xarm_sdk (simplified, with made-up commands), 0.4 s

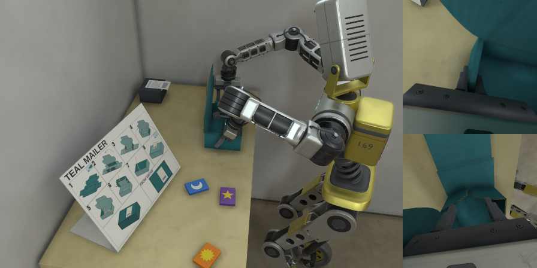R 515 -166 84, -4 8 -100, -95 -32 1, 66. L 460 62 27, 47 15 -87, 31 -95 1, 9. Base. Camera 23 1106 960, 35 -71 -62, -90 -44 0
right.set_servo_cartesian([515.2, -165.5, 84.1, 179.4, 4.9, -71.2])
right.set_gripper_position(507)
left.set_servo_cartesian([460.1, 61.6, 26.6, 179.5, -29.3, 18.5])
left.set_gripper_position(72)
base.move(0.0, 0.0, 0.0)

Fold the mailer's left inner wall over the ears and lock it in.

right.set_servo_cartesian([512.9, -168.0, 67.4, 177.7, 5.1, -71.3])
right.set_gripper_position(511)
left.set_servo_cartesian([462.6, 58.6, 15.5, 180.1, -29.7, 17.3])
left.set_gripper_position(187)
